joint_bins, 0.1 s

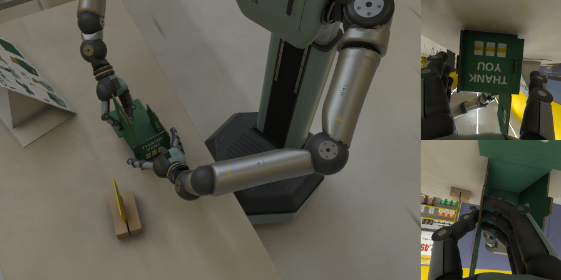R joints 87 67 -119 105 -13 21 -45, 536 -189 84, 27 77 -58, -96 17 -22, 0, tips 0 -25 143, 23 -4 144, 0 -9 142, -23 -12 140. L joints 65 25 -82 71 -51 34 -58, 542 -65 76, -23 -84 -49, 97 -26 -1, 126, tips 0 76 145, 23 -74 147, 0 -74 147, -23 -74 147. Torso joints 730. Camera 937 495 1198, -40 -35 -85, -66 75 0

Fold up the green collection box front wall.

128 128 128 128 128 128 128 0 128 128 128 128 128 128 128 128 128 128 128 128 127 126 128 127 129 126 128 255 128 128 128 128 128 128 128 128 128 128 128 128 128
